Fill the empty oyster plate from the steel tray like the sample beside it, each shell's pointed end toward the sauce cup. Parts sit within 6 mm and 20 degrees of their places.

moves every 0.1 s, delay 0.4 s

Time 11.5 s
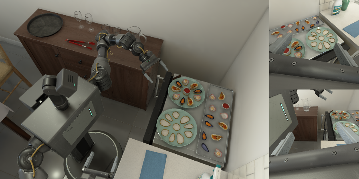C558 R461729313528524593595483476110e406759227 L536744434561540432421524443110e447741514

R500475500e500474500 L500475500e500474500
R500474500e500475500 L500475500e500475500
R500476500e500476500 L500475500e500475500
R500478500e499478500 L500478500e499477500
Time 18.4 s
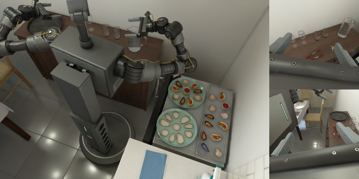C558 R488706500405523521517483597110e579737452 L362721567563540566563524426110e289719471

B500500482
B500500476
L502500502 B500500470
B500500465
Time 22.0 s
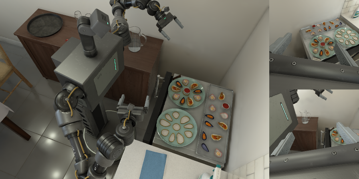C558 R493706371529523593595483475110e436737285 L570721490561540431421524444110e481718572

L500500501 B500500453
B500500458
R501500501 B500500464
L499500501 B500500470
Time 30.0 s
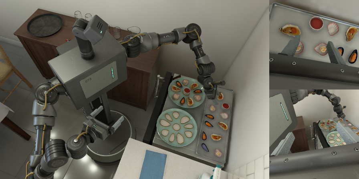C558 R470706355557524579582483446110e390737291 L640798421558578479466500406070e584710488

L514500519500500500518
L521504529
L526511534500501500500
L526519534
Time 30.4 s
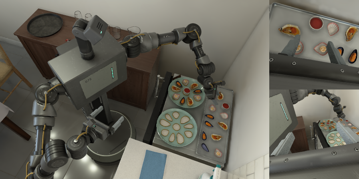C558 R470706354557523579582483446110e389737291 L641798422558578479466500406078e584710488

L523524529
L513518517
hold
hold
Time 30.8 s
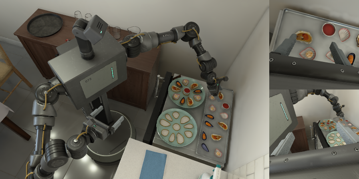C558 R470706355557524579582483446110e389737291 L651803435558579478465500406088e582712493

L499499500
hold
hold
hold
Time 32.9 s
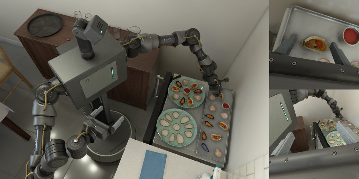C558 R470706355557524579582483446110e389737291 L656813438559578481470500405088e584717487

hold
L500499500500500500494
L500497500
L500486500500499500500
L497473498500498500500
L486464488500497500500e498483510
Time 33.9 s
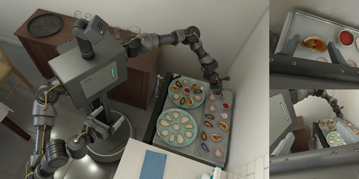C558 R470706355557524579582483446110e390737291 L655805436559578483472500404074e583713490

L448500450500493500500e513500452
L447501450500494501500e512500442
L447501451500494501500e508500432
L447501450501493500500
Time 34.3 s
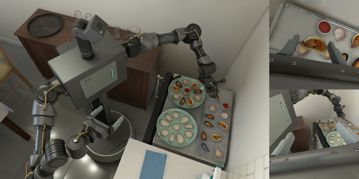C558 R470706355557524579582483446110e390737291 L635798419561578488481500402074e585710483

L446502449500493500500e500499413
L446503449500494500500e489489404
L447503451501494500500e480481398
L447502452501493500500e467477395
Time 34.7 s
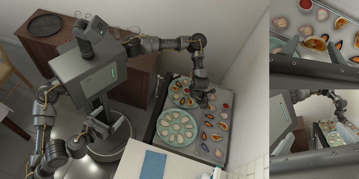C558 R470706355557524579582483446110e390737291 L617798403561579492488500401074e588710459

L447502452501493500500e457480403
L447503451500493500500e450484413
L448505453500493500500e446492424
L452507456500494500500e448500438
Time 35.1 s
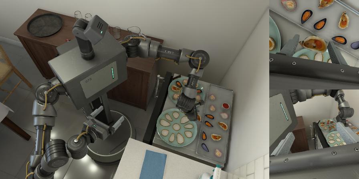C558 R470706355557524579582483446110e390737291 L597799384562578497496500400074e581705422

L458508461500495500500e455507453
L473507477e473508474
L489503491e490504491
Le499501499
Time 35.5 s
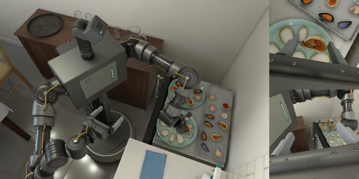C558 R470706354557523579582483446110e389737291 L576800366562578503505500400074e560701392

hold
hold
hold
hold
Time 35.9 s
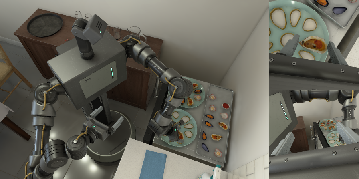C558 R470706355557523579582483446110e389737291 L569802360562578505507500400074e553703385

L500498500
hold
L500499500
hold
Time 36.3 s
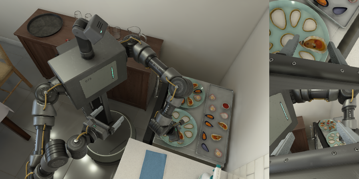C558 R470706354557523579582483446110e389737291 L569802360562578505507500400074e553703385

hold
hold
L503514500
L506526500
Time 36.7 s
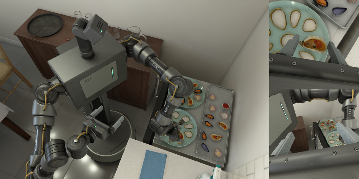C558 R470706355557524579582483446110e389737291 L569802360562578505507500400074e553703385

L506528500
L503520499
L500510500
L499504500500500500510
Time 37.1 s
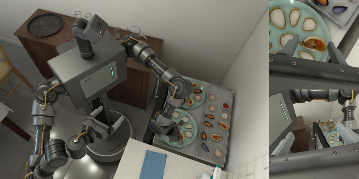C558 R470706355557524579582483446110e389737291 L571808360562578505507500400074e553707385

L499501500500500501504
hold
hold
hold
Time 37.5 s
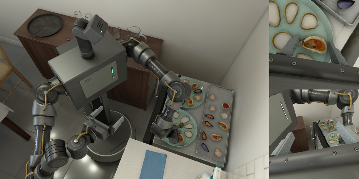C558 R470706355557524579582483446110e389737291 L571812360562578505507500400083e552711385

hold
hold
hold
hold
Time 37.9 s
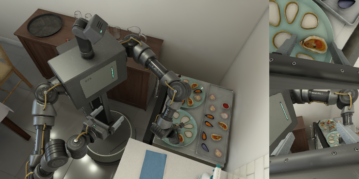C558 R470706355557524579582483446110e389737291 L571812360561579505507500400078e552711385

hold
hold
hold
L500500501
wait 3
L500488500500501499500
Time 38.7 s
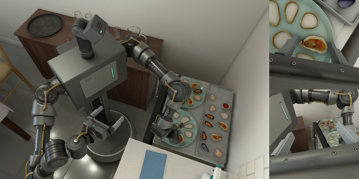C558 R470706355557524579582483446110e389737291 L571812360561579505507500400078e552711385

L503475499500505499500
L513465494500514500500e514463513
L525466489500522500489e524462525
L539475482500529500500e538477542
L549486478500532500484e549498558
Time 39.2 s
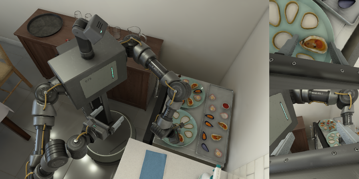C558 R470706355557524579582483446110e389737291 L571810360562578504506500400078e553708386

L555496477499533500500e551512568
L556500477499533500500e545520569
L556503477499534500500e536525566
L555505477499534500500e525528554
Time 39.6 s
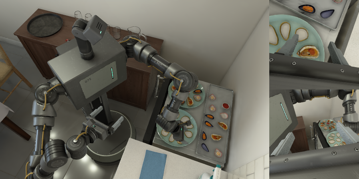C558 R470706355557523579582483446110e389737291 L584798353559579482470501405063e567699400

Re501500500 L554509478498534500500e513526534
L552514477498534500500e504528516
L546518479498532499500e497532498
L537523484499528499500e491537486
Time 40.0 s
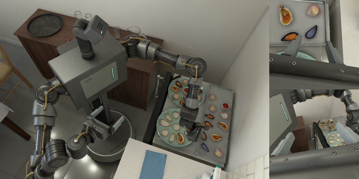C558 R470706355557524579582483446110e389737291 L605799344546579459433501426062e581707423

L521516491499518500500e491524486
Le495511494
hold
hold
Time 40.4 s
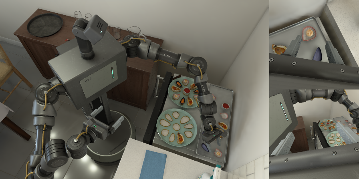C558 R470706355557524579582483446110e390737291 L621804336528578444410500456062e581719424

L499501500
L501506497
L502513493500499500500
L502517492
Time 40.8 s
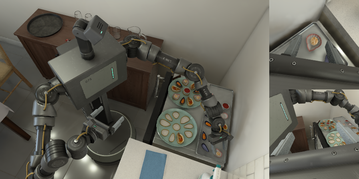C558 R470706355557524579582483446110e390737291 L625807335521578441406500466062e579721422

L502516493500499499500
L501511496
hold
hold
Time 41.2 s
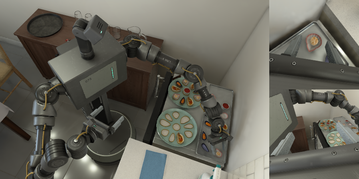C558 R470706355557524579582483446110e390737291 L625811333521578441406500465062e577725419

hold
L500499500500500500482
hold
L500500500
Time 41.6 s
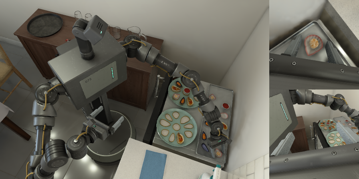C558 R470706355557524579582483446110e390737291 L625814332522578441406500465062e575728416

hold
hold
L500500501500500500496
hold
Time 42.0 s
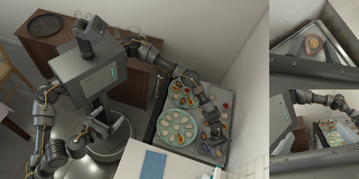C558 R470706355557524579582483446110e390737291 L625814332522578441406500465047e575728416

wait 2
L500489500500499500500
L499477500500497500500
L494466505500492500500
L484466513500486501500
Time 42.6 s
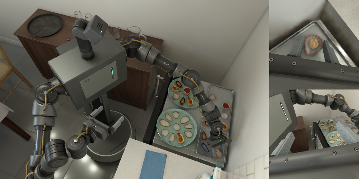C558 R470706355557524579582483446110e390737291 L625814332522578441406500465047e575728417

L473473522500481501500
L465482528500479500500
L460492531500479500500e507486520
L459498532500478500500e504490511
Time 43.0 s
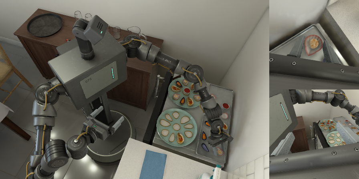C558 R470706354557523579582483446110e390737291 L623803334528578444410500456047e580718423

L458503533501478501500
L458503532501478500500
L457505533501478500500
L458507532501478500500
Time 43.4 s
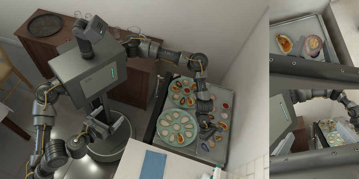C558 R470706355557524579582483446110e390737291 L609799346543577453426500432047e584711432

L461510530501479500500e489510467
L467511525500482500500e485507464
L479509516501488500500e489503472
L491505507e494501485
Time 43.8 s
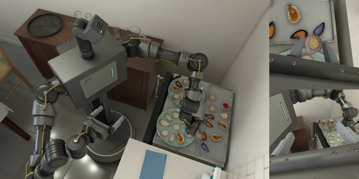C558 R470706355557524579582483446110e389737291 L593800359554578467448500414047e583713428

hold
hold
hold
hold
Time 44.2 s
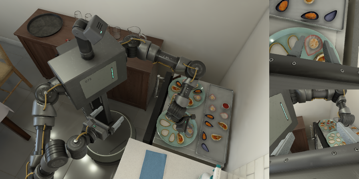C558 R470706354557523579582483446110e390737291 L584803366559578477464500407047e579715418

L499500500
L499500500
hold
hold
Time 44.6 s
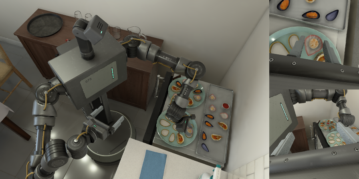C558 R470706355557524579582483446110e390737291 L585803366559578478464500407047e579715418

L504513499499501500500
L507525497
L507528498500501500500
L504519499
L501510500500501500500
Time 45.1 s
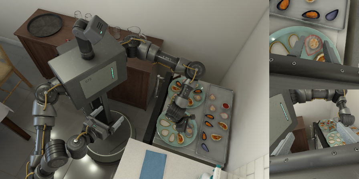C558 R470706355557524579582483446110e390737291 L585804366558578477463500407047e579715418

L499505501500501500510
L499502501500500500508
hold
L500500500
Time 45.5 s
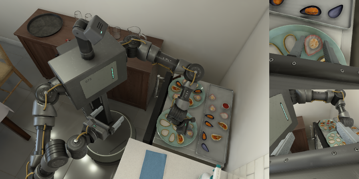C558 R470706355557524579582483446110e390737291 L587812365558578477463500407047e578721420

hold
hold
hold
hold
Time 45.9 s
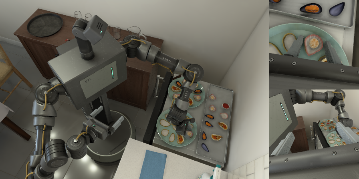C558 R470706355557524579582483446110e390737291 L586813365558578477462500407055e578721420

hold
L501500500
hold
hold
hold
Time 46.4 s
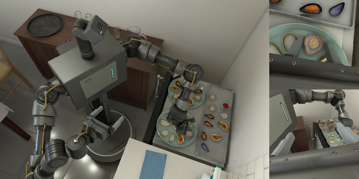C558 R470706355557524579582483446110e390737291 L586813365558578476462500407055e578721420

L500488501
L502476501500499500510
L509465500500495500500
L520464499500490501511e502470496
L535476497500487502500e500475497
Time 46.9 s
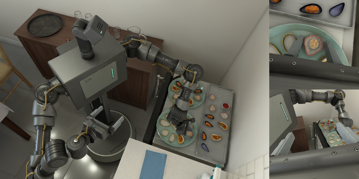C558 R470706355557524579582483446110e390737291 L587812365558578477462500407055e579721420

L546494496501486502500
L545516497501486502500
L536527498500488501500
L520522499500493500500
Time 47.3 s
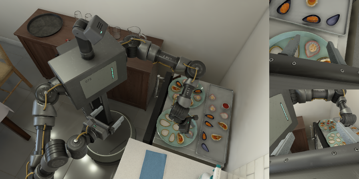C558 R470706355557524579582483446110e390737291 L592800365559578481470500405070e579711420

L507510500
hold
hold
hold
